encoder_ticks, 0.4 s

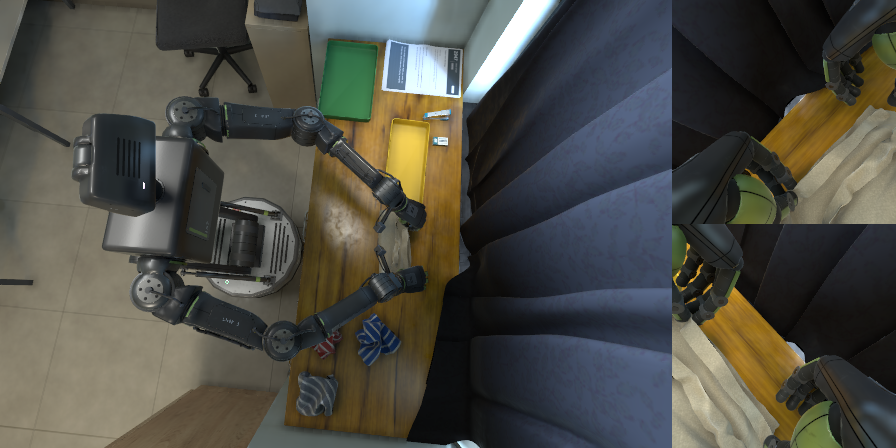R joints 82 22 -97 56 -107 39 -152, 694 -117 812, 5 5 -100, 96 28 6, 35, tips 14 22 124, 21 72 125, 4 72 125, -13 72 121, -28 74 110. L joints 74 12 -77 53 55 -50 29, 688 43 823, 5 -4 -100, -95 30 -6, 0, tips 16 -42 123, 22 -56 126, 4 -53 124, -13 -49 122, -27 -50 109. Torso joints 355. Base. Camera 467 -190 1922, -2 20 -98, 100 8 0
2976,2293,946,2680,827,2488,319,35,14,22,124,21,72,125,4,72,125,-13,72,121,-28,74,110,2890,2190,1168,2654,2679,1476,2375,0,16,-42,123,22,-56,126,4,-53,124,-13,-49,122,-27,-50,109,355,0,0,2048

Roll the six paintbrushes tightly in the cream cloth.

2976,2293,946,2680,827,2488,319,35,15,22,124,21,72,125,4,71,125,-13,72,121,-28,73,110,2891,2186,1169,2648,2681,1475,2371,0,18,-59,116,20,-43,121,5,-50,123,-13,-50,122,-27,-50,109,355,0,0,2048
